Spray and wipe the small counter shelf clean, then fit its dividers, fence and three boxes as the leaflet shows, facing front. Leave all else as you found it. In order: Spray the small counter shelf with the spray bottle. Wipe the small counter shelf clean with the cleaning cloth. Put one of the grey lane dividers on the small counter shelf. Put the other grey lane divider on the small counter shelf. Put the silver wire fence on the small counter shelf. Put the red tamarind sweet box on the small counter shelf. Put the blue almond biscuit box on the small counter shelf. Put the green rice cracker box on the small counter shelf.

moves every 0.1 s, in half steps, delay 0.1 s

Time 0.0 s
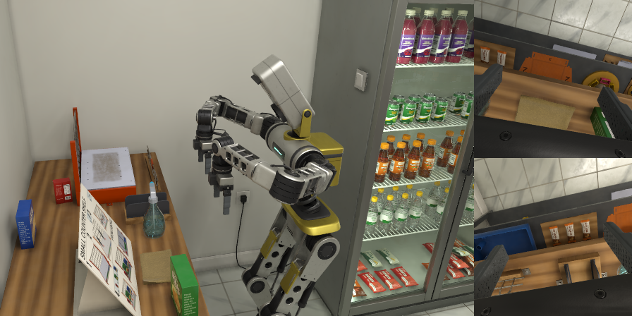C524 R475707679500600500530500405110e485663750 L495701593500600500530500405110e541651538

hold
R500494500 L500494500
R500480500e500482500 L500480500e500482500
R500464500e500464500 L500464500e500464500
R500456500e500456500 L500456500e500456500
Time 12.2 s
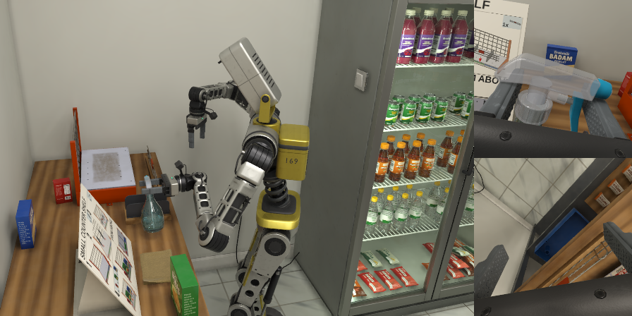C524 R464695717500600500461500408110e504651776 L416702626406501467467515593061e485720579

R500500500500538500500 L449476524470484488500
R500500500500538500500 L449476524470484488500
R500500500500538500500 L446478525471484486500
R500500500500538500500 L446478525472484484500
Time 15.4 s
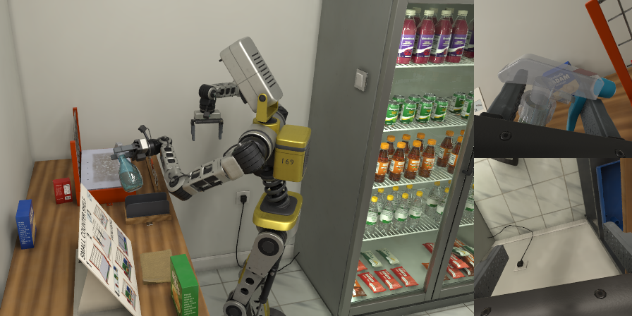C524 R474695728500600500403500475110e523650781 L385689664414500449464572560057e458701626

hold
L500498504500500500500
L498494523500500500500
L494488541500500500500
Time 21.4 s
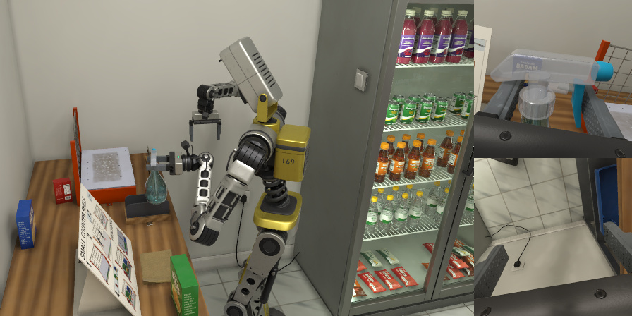C524 R472695726500600500404500473110e519650780 L423685638401500486486500599062e481722584

B500500507
B500500507
B500500507
B500500508
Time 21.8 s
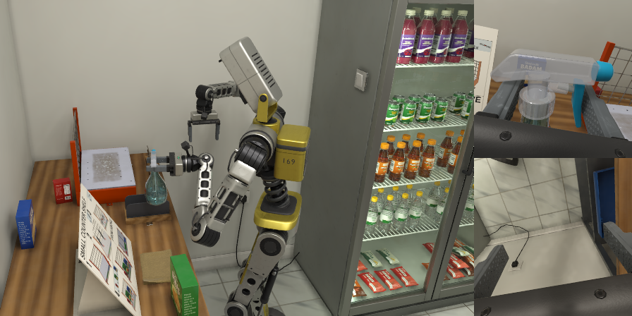C524 R471695724500600500404500471110e516650779 L424685635401500484484500599062e483722582

B500500509
B500500509
B500500509
B500500509
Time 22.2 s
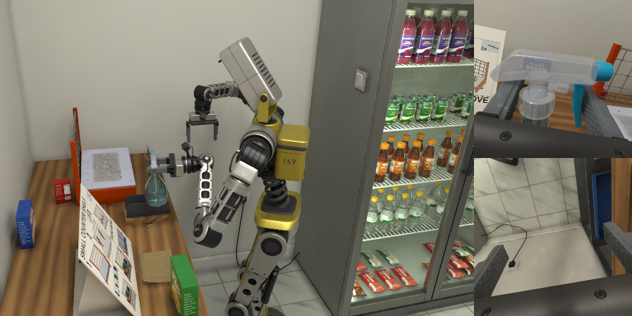C524 R469695723500600500405500468110e514650779 L424685633402500482482500598062e484722581

B500500508
B500500508
B500500508
B500500508
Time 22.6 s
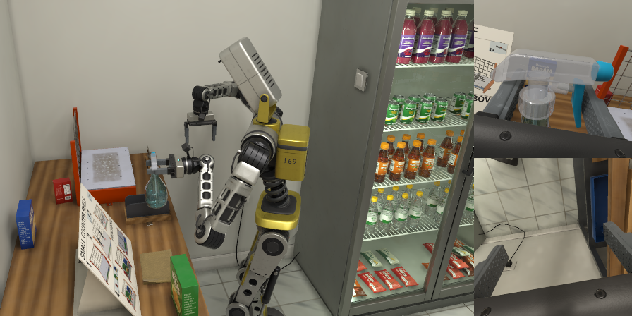C524 R467695721500600500406500466110e510650778 L425685629402500479479500598062e487722579

B500500508
B500500508
B500500507
B500500506
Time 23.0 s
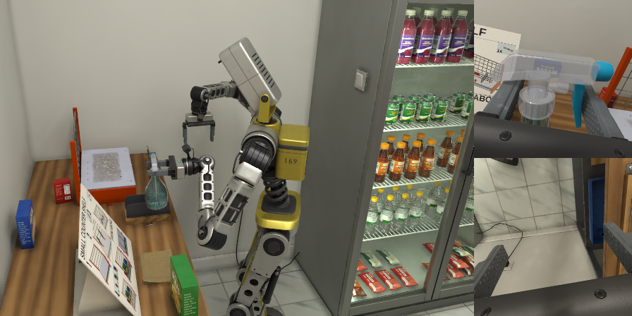C524 R466695719500600500407500464110e507650777 L425685627403500477477500597062e488722578

B500500506
B500500506
B500500505
B500500503
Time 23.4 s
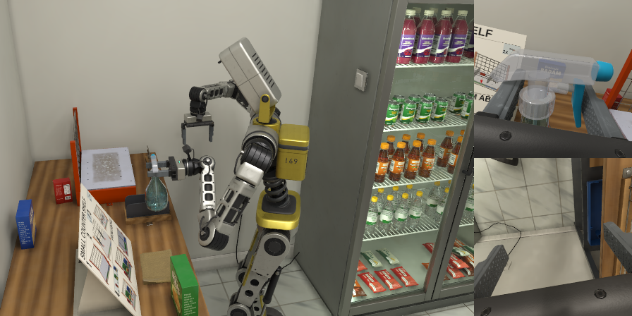C524 R465695717500600500408500462110e505650776 L426685624403500475475500597062e490722577

B500500503
hold
B500500501
hold
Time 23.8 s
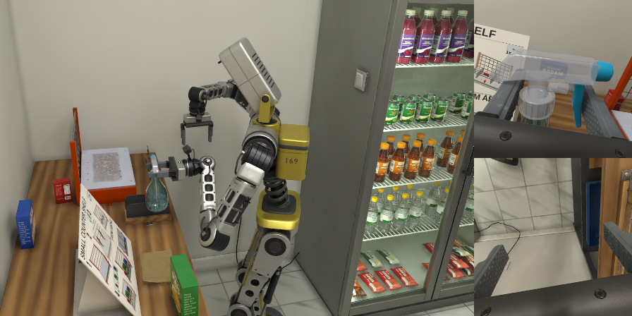C524 R464695717500600500408500461110e504650776 L426685623403500474474500597062e490722577

hold
L496524500
L492550498
L490568497
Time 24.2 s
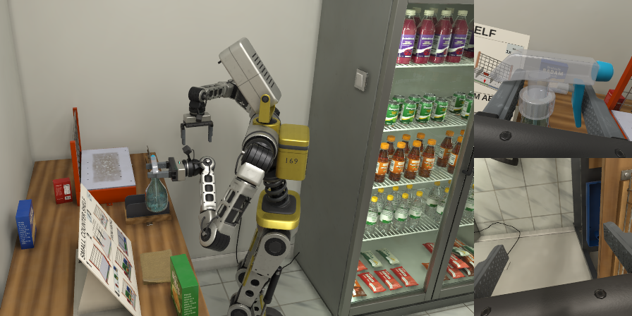C524 R464695717500600500408500461110e504650776 L426689623403500474474500597062e493723574

L490572497
L492566498
L496556498
L500544500
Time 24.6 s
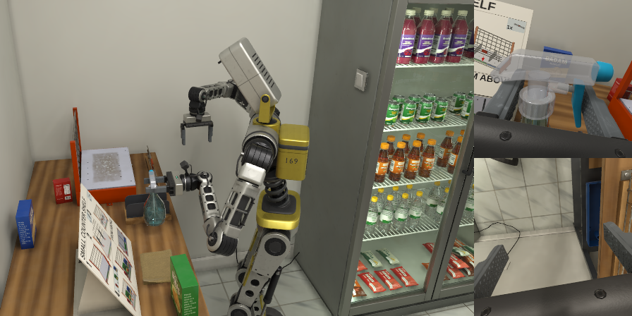C524 R464695717500600500408500461110e504650776 L424703623403499474474500597062e499723571

L500534500
L500526500
L500518500
L502508501
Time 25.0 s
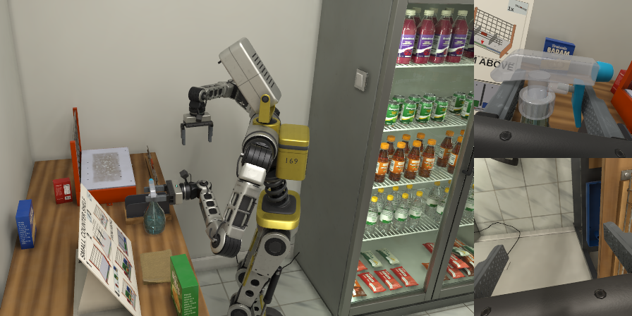C524 R464695717500600500408500461110e504650776 L424711623403500474474500597062e501724570

L502502501
L500502500
hold
L500502500501500498540
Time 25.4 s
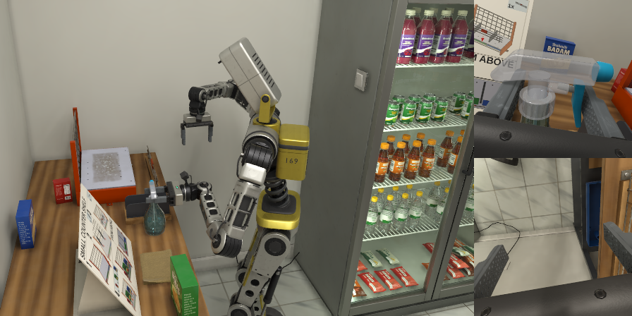C524 R464695717500600500408500461110e504650776 L424711623403499474474500597061e501724570

L497502505501500498540
R497500496500502500460 L497502512500500500540
R487496481498510499500 L496500513500500500510
R476492462498522499500 L497500512
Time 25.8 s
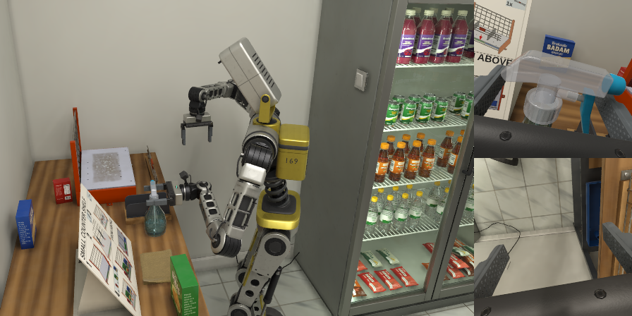C524 R464695716500600500408500461093e504649776 L423711624403500474474500597103e500724572

R464488445496530500500
R459488438496534500500 L504500502
R458488435494536499500 L527500509
R456486435494538499500 L555502515
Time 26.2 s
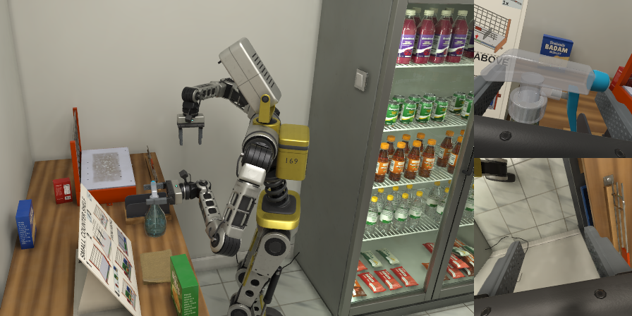C524 R456693704500600497401500485070e490647766 L424711626403500474474500597104e501725574

R456486435496538500500 L578498518501500503500
R457486433495536502500e457480446 L587490513503496504500e534514512
R456488435495536502500e463480447 L567460490507488503500e524514518
R455488436495536502500 L540432464513480504500e532518531
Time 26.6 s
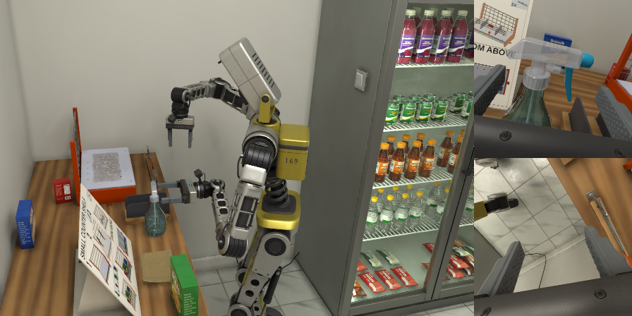C524 R447690691500600494400500510070e483644757 L439711629404500473473499596104e507728575

R456488435495536502500 L519426451518474509500e542522547
R456486435495536502500 L510434452518472509500e527520555
R456486435496538503500 L504444455518470509500e512516559
R455486436496538505500 L499454460518470509500e508512566
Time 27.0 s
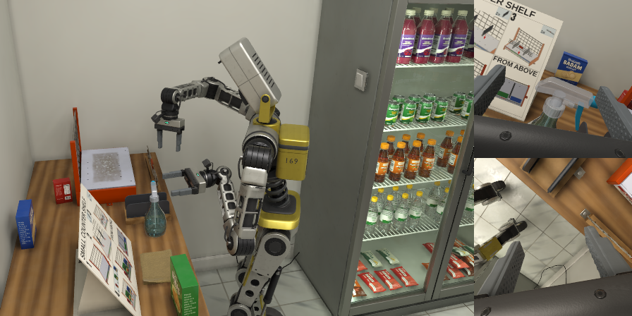C524 R438687677497599491407500537070e475641744 L444696620410500457457486589104e513732584

R457488437496536505500 L498460462520470510500e507510568
R459488443496532503500 L498462463518472509500e502506570
R467490453496526503500 L499464464518474509500e485500559
R478494467496518503500 L500468467516476508500e461494539
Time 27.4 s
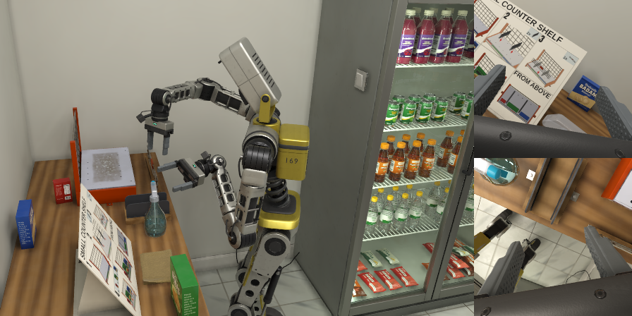C524 R427684662492599490422500563070e470638727 L444686610423503436439469573104e513734602

R489496486 L501474476513480506500e459492525
R495498496499504502500 L499482484509486504500
L500490491505492503500
hold
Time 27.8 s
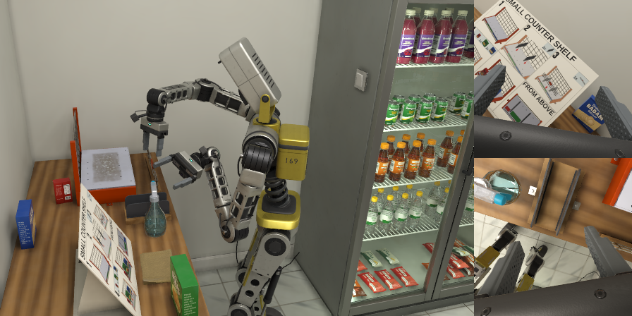C524 R425684659490599489426500568070e469637725 L444681606432506427431461562104e507733606

hold
hold
B500500496
B500500486
B500500472
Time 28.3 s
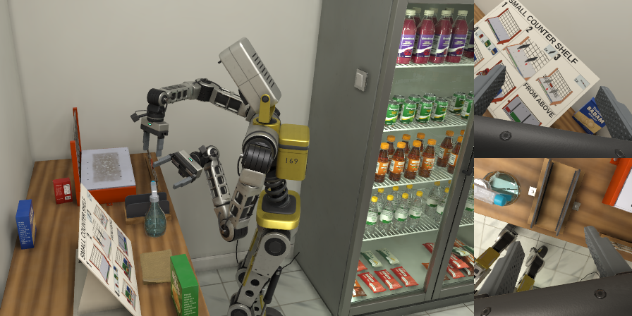C524 R425684660490599489427500568070e470637727 L444681606432506427431460561104e506732607

R501500503 L500500504 B500500457
B500500445
R501500503 B500500436
B500500430
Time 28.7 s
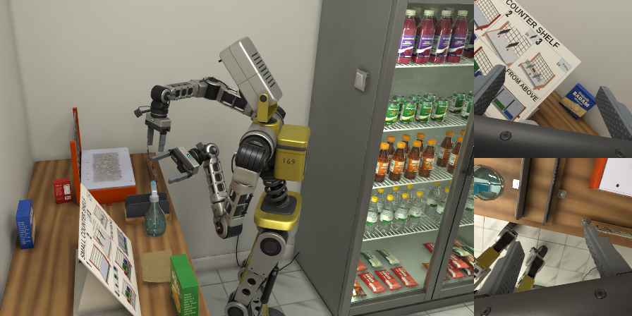C524 R427684677488599491437500578070e483637738 L438681621422506437441460570104e499732614

R499500502 B500500428
B500500430
B500500435
B500500444
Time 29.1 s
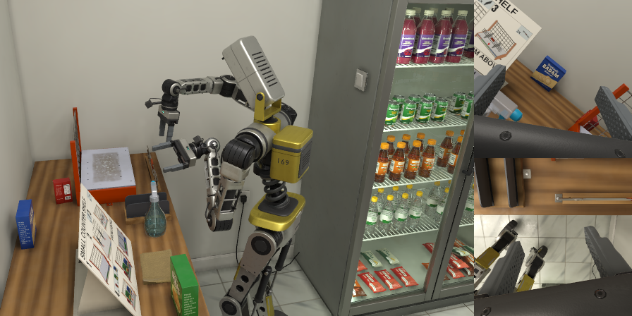C524 R435684702486599493455500590070e502638749 L433681644411506455457460581104e492732624

R501500498 B500500455
L498500499 B500500468
B500500483
R498500499 L499500497 B504500495
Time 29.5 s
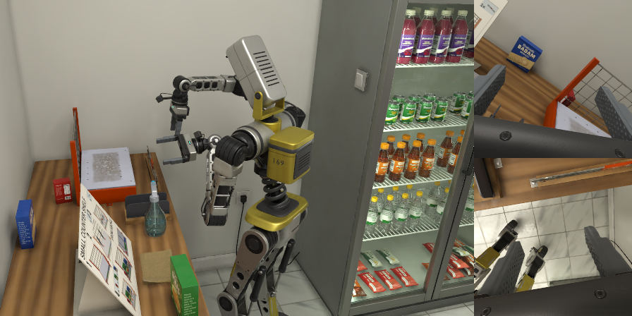C524 R441684715486599495467500594070e512638753 L433681658406506467467460586104e489732630

R497500496 B517500500
B533500500
B544500500
B546500500
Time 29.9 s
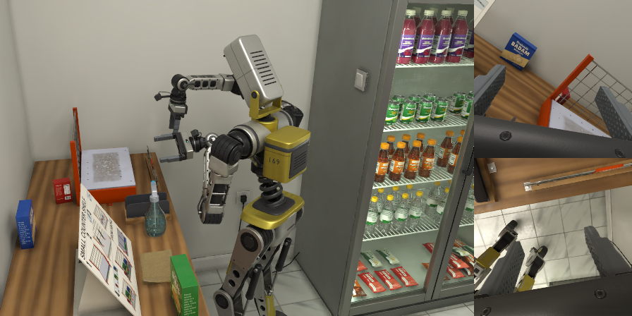C524 R434683720485599495467500594070e502637759 L425681664406506467468460586104e479732637

B539500500
B525500499
B508500500
B499500505
